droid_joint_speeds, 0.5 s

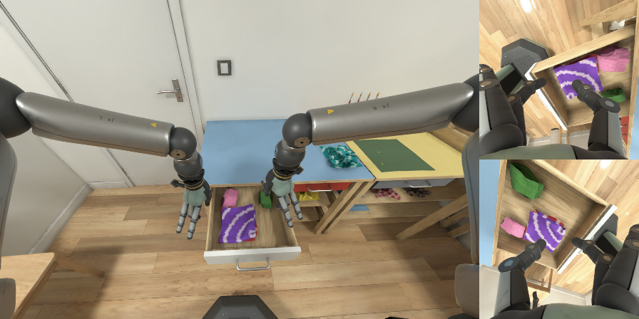R joints 115 32 -118 120 -66 10 -38, 458 -133 904, 3 4 -100, -84 -54 -4, 42, tips 0 -31 145, 23 103 129, 0 29 147, -23 103 129. L joints 113 28 -122 118 -62 10 -29, 443 127 871, -3 -1 -100, 90 -43 -3, 42, tips 0 31 145, 23 -101 131, 0 -29 147, -23 -103 129. Torso joints 680. Base. Camera 138 -2 1412, 73 -2 -69, -3 -100 0

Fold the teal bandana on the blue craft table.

[0.08, 0.01, -0.03, 0.10, -0.02, -0.07, -0.53, 0.67, 0.000, 0.000, 0.000, 0.000, 0.000, 0.000, 0.000, 0.000, 0.000, 0.000, 0.000, 0.000, 0.13, -0.01, -0.02, 0.11, -0.02, -0.06, -0.57, 0.67, 0.000, 0.000, 0.000, 0.000, 0.000, 0.000, 0.000, 0.000, 0.000, 0.000, 0.000, 0.000, 0.000, 0.000, 0.000, 0.000]
